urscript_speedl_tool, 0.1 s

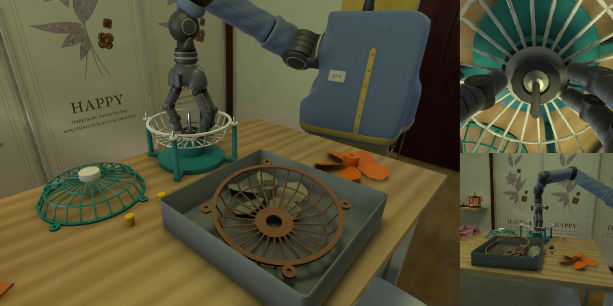R -115 281 777, -1 100 0, 91 0 -41, 59, tips 0 -42 176, 15 40 178, -15 39 178. Base. Camera 384, 0 43 90, 100 1 0

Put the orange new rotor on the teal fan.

speedl(in_tool([-0.002, -0.004, -0.116, 0.00, 0.00, 0.00]), a=5)
rq_move(157)
set_thumb([0.000, 0.000, 0.000])
set_index([0.000, 0.000, 0.000])
set_middle([0.000, 0.000, 0.000])
set_base([0.000, 0.000, 0.00])
